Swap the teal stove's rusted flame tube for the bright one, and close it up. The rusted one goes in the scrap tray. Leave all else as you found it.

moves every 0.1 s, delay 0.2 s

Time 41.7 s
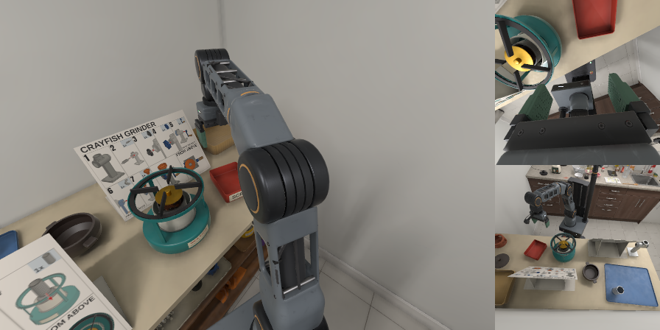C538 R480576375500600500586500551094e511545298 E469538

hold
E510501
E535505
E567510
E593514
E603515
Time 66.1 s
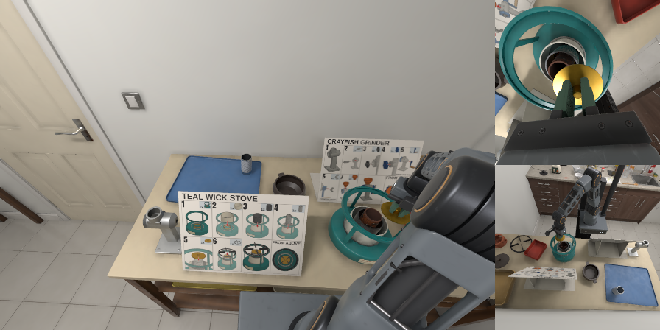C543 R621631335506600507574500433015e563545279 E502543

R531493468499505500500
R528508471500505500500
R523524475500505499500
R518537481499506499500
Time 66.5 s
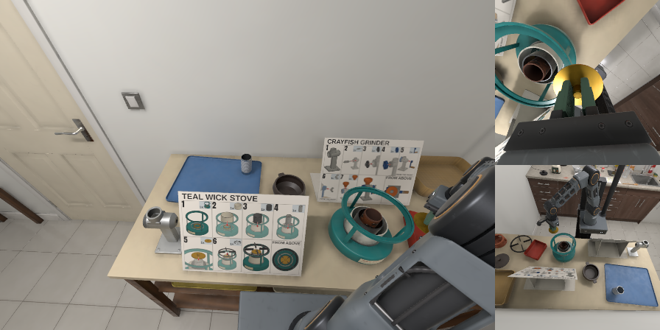C543 R635627320506600506569500428015e565545274 E502543

R514544486499506500500
R509549490500506500500
R506550493500506500500
R504551495500505499500
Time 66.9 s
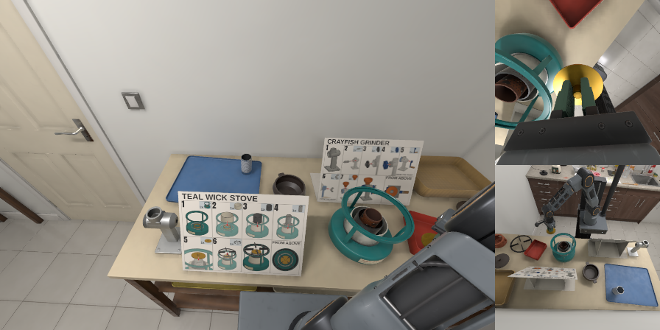C543 R642643312506600505562500422015e574548275 E502543

R503551497500505499500
R502549498500505500500
R500547499500504500500
R500539500
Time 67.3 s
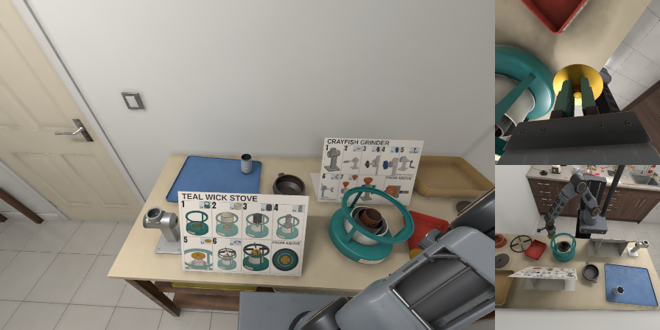C543 R644666310507600504556500417015e585556280 E502543

R500529500500501500500
R500519500
R499513500
R499509500
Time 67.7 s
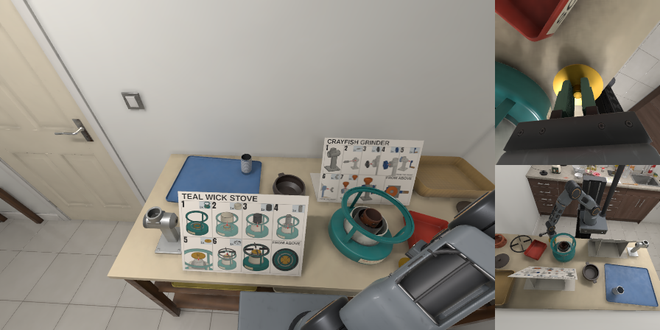C543 R644682309507600504553500415015e593564284 E502543

R500508500500501500519
hold
R500501500
hold
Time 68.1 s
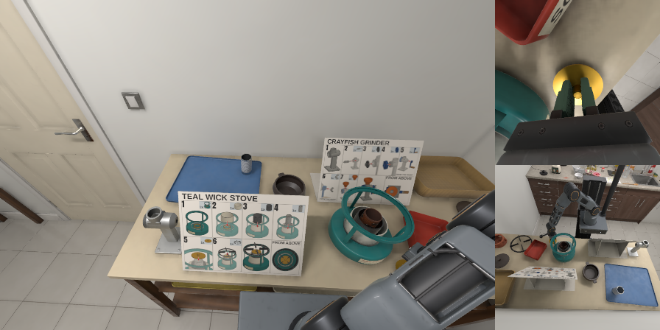C543 R644686310507600504552500415015e596567285 E502543

hold
hold
hold
R500500500
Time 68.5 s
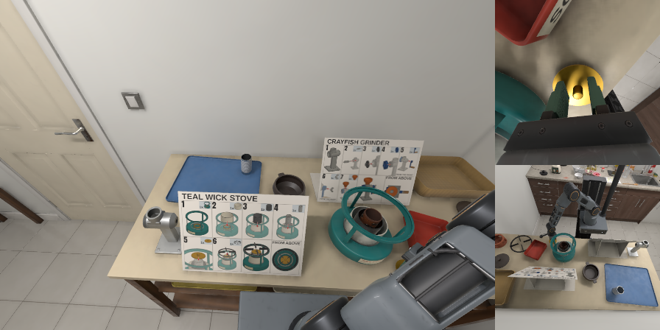C543 R644686309507600504552500415034e596568285 E502543

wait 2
R500491500500500500540
R500482499500499500500
R498473496500498500500
R496466493501498499500
R494458489501497499500
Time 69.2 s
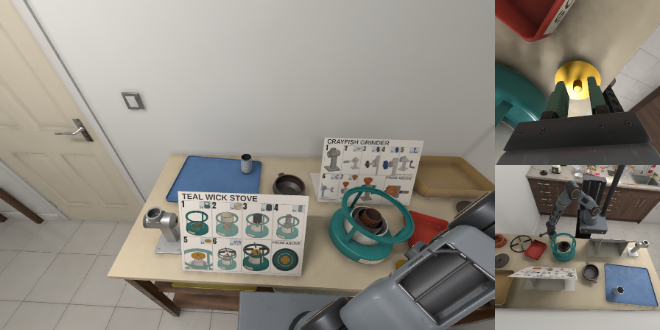C543 R644681309507600504553500415034e594565284 E502543

R492453488501495499500
R490451490501494499500
R489451493500494500500
R487452501500494500500
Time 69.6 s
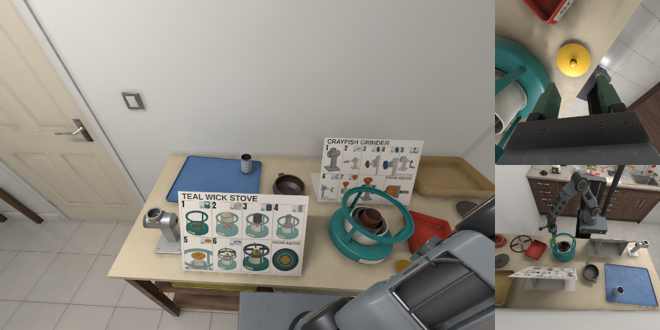C543 R641661305509599506558500419067e583554277 E502543

R485454512501493499500
R481462525501493499500
R478472535501493499500
R477483541501493499500
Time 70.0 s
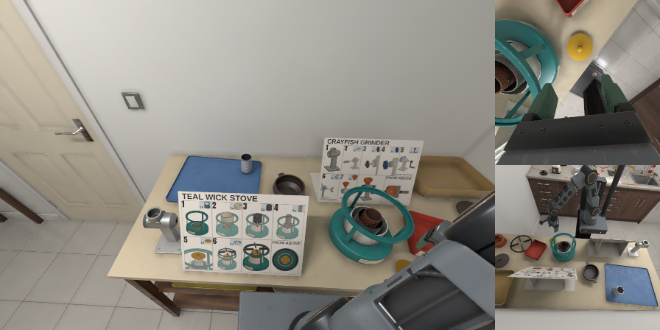C543 R635641307510599509566500425074e568545271 E502543

R476491544501494499500
R473498545502494499500
R472502544502494499500
R474505540501496500500
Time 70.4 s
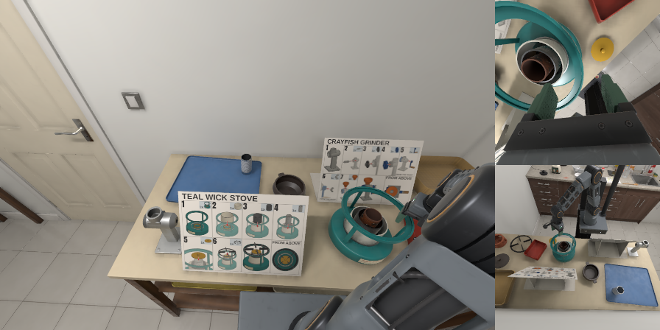C543 R624634326511599511573500432074e562543273 E502543

R477506534501497500500
R484508524501497500500
R490508514
R496506507
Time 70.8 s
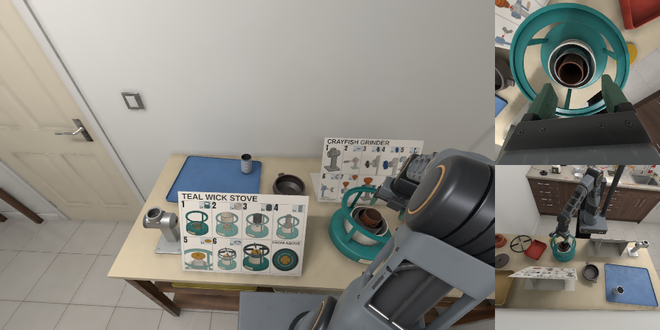C543 R613636342511599513577500436074e560545278 E502543

R499503502
hold
hold
hold
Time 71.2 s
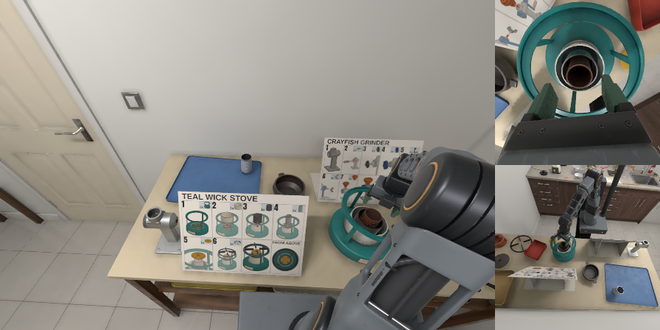C543 R612638344511599513578500437074e561545281 E502543

R500507500
R500515500
R501522500
R501525500501499499500
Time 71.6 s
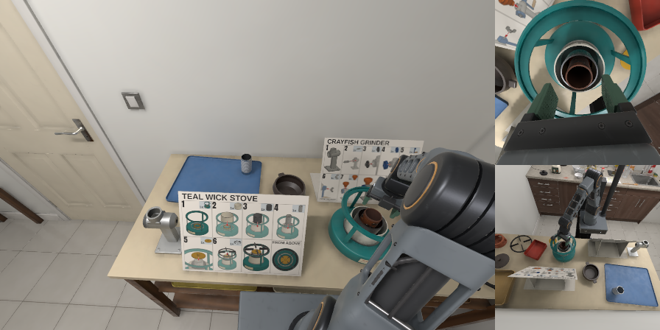C543 R612640344511599513578500437074e561546281 E502543

R500522500
R500517500500500500460
R500513500500500500460
R500510500500500500460
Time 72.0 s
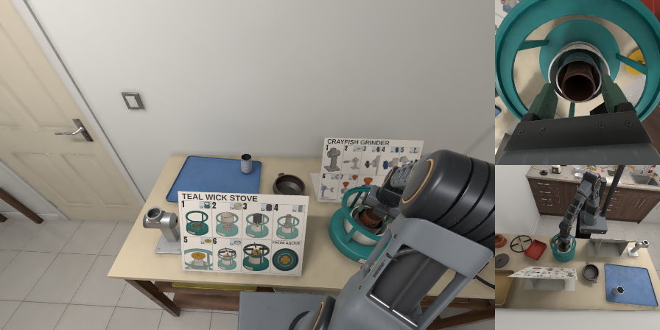C543 R612650344511598514578500438074e564548285 E502543

R500506500
R500502500500500500460
R500500500500500500460
R500499500500500500460
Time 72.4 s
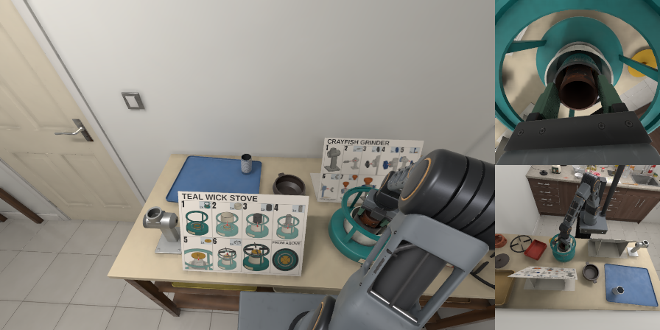C543 R612654344511598514578500438058e566549287 E502543

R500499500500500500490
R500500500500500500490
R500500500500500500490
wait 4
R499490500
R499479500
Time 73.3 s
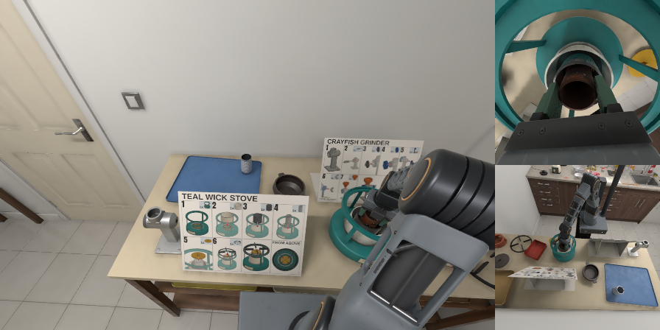C543 R612654344511598514578500438055e566549287 E502543

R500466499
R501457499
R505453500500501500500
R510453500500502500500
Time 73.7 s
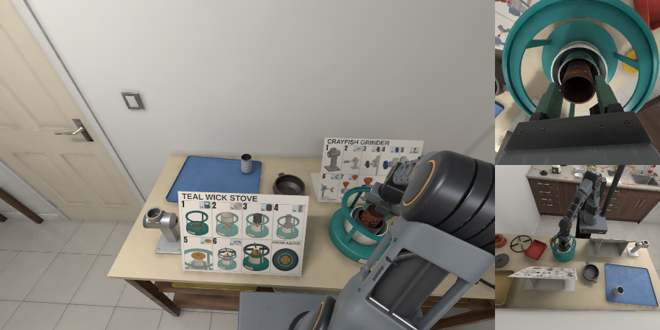C543 R612642344511598514578500438056e563547283 E502543

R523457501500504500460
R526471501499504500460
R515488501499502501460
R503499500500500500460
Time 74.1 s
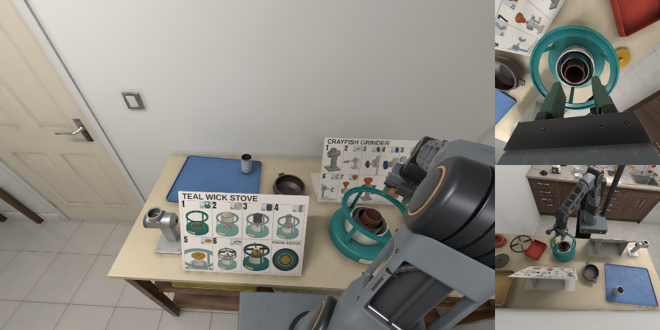C543 R619623344512598514576500434045e560544278 E502543

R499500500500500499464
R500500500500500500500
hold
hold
